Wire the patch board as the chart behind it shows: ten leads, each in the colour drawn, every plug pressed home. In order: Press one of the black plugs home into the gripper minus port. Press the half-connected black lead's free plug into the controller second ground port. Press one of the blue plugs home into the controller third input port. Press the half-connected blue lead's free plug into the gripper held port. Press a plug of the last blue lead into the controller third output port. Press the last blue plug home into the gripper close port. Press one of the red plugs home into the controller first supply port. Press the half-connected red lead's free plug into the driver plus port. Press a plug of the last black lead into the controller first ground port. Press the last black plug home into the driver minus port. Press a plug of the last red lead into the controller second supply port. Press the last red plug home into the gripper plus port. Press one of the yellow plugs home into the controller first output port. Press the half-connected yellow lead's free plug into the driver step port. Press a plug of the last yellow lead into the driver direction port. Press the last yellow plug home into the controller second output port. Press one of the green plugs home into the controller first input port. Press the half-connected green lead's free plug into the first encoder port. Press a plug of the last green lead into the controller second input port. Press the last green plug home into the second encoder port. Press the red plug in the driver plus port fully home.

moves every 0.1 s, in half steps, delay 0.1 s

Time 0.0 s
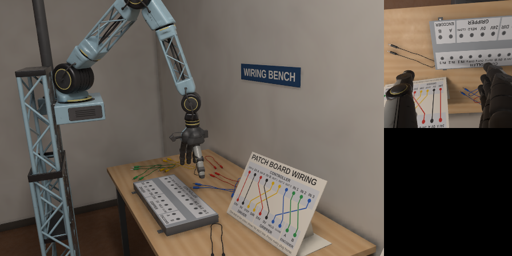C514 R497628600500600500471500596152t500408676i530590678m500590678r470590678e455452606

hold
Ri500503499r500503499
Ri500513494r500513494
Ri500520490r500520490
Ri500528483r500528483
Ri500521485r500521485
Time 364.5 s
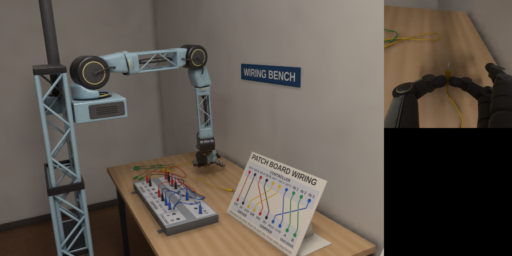C514 R513678743499568573598486514003t500485659i530594676m500512659r470603673e500519677

Rt500510493i500499501m500485491r500504498
R500500500t500508494i500498501m500492496r500503498
Rt500507496i500499500m500495500r500503498
Rt500509495i500501500m500493498
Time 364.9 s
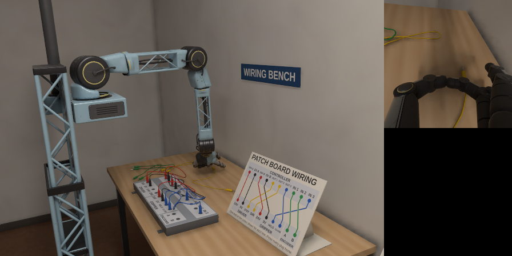C514 R513679743499568573598486514000t500487658i530593677m500506655r470605672e500519677

Rm500491497r500499500
Rt500511493m500489495r500499500
Rt500512492m500487493r500498501
R500498500t500513492i500500499m500486493r500497502
R494486496498500501500t500508494i500506497m500491495r500501499
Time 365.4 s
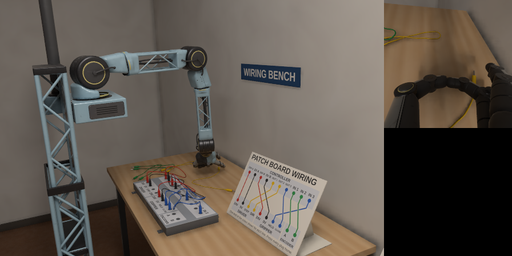C514 R513679743499568573598486514000t500488658i530595677m500506656r470605672e500519677

R483470492496500502500t500499497i500517491m500503500r500512492
R468444488490500502500t500491500i500522486m500513503r500518487
R458420483486502504500t500489501i500521485m500515505r500518486
R450404480483502505500t500492501i500515489m500511504e474376500
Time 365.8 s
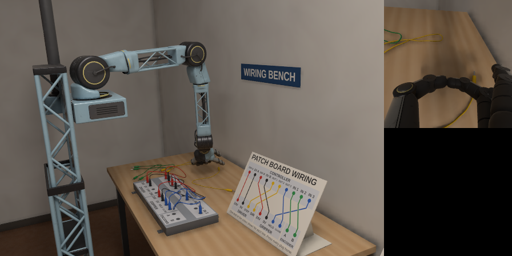C514 R509673741498570571598488514000t500486657i530609669m500509656r470614666e498511678

R445400478480500504500e469372494
R444396476480500504500t500499500i500504497e458370494
R442394477481500506500i500501499
R443396479481500506500m500499500
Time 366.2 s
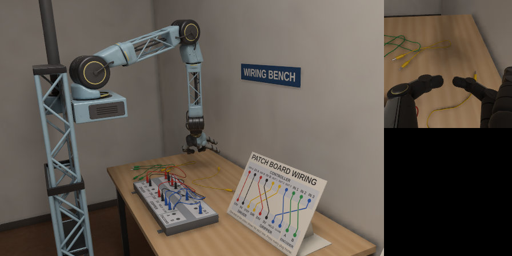C514 R498653736498579562599492514018t500478658i530624658m500520660r470624657e491485678

R448402481481498506500t500501500
R455418482483498505500i500502498
R465434485486498504500
R474452490491498504500
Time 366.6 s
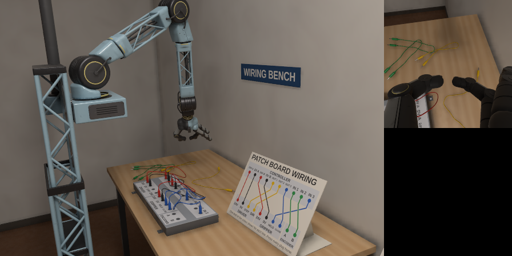C514 R487633732495586551599497514017t500479658i530622659m500519660r470625657e480461675

R482468495493500503500
R492484497e506486478
R496494500e509496485
Re508500492
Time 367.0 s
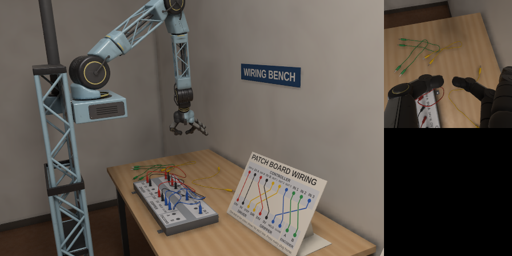C514 R483625730494588547599499514016t500479658i530622659m500519660r470625657e477453671

hold
hold
hold
R500500500500498500500
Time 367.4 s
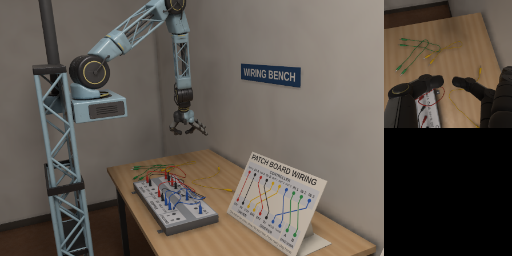C514 R483625730494588547599500514016t500479658i530622659m500519660r470625657e478453670

R498500501500496500500
R496500500500496500500
R494498501502494499500
R493498503502492499500
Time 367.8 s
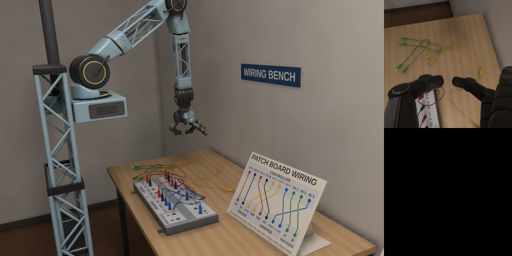C514 R482625730492588547598499517016t500479658i530622659m500519660r470625657e479453669

R491498504502490499500e497500503
R491498504501488497500e495500504
R487498506503486497500e497500503
R486498504503484497500e500502500
